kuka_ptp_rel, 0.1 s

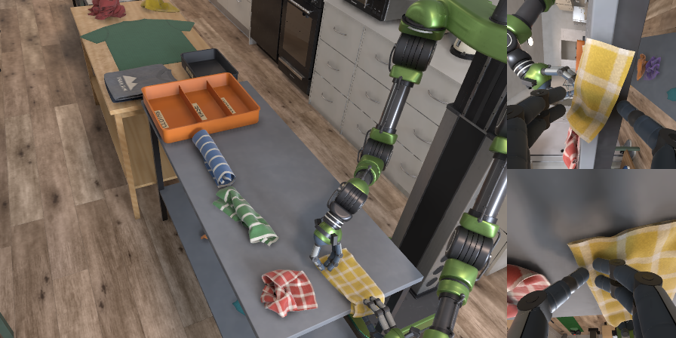R joints -37 20 87 -18 -64 -130, 570 148 21, 8 31 -95, -99 9 -6, 5, tips 0 -12 145, 12 10 146, -12 11 146. L joints 36 28 49 38 -104 -124, 520 319 -7, 3 -100 -7, 0 7 -100, 60, tips 0 39 146, 12 -38 147, -12 -38 147. Torso joints 603. Base. Camera 1146 742 1083, -34 -67 -65, -91 41 5

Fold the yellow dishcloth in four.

R: GRIP(8.5)
R: SET_index({index_x 0.0, index_y 1.5, index_z 0.5})
L: PTP_REL {A1 -0.01, A2 -0.16, A3 0.45, A4 0.05, A5 -0.23, A6 0.19}
L: GRIP(52.5)
L: SET_thumb({thumb_x 0.0, thumb_y -7.3, thumb_z -1.0})
L: SET_index({index_x 0.0, index_y 5.4, index_z 0.0})
L: SET_middle({middle_x 0.0, middle_y 4.9, middle_z -0.1})
